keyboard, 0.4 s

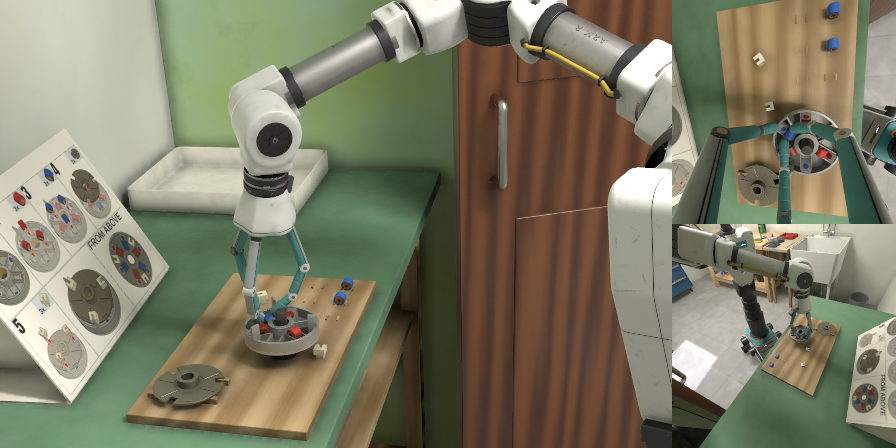R -147 650 1206, -12 98 13, 67 18 -72, 20, tips 0 -17 200, 13 9 199, -14 9 199. Base. Camera 722, -3 40 92, 100 6 0

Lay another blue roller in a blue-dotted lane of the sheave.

> d1 r20 w1 e1 z3 thumb 0 -1 0 index 3 1 0 middle -2 0 0
